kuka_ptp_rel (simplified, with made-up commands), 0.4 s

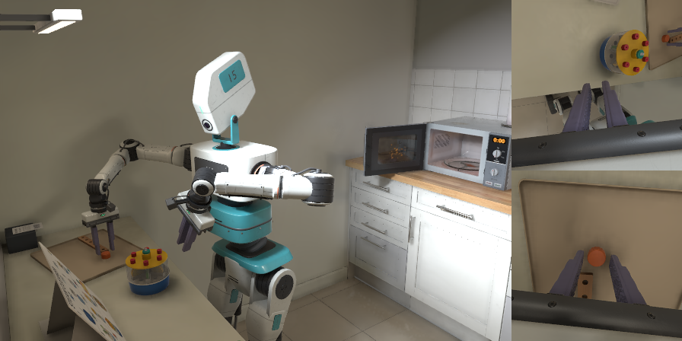R joints 101 64 -114 105 -89 75 -50, 436 -340 40, 0 0 -100, 100 0 0, 46. L joints 122 67 -109 116 -54 72 45, 390 181 223, 0 -50 -86, 1 -86 50, 20. Torso joints 388. Base. Camera 1006 1203 778, -64 -72 -27, -74 67 -3

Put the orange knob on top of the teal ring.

R: PTP_REL {A1 -2.22, A2 -0.55, A3 -0.55, A4 -0.63, A5 -1.39, A6 -2.29, A7 0.28}
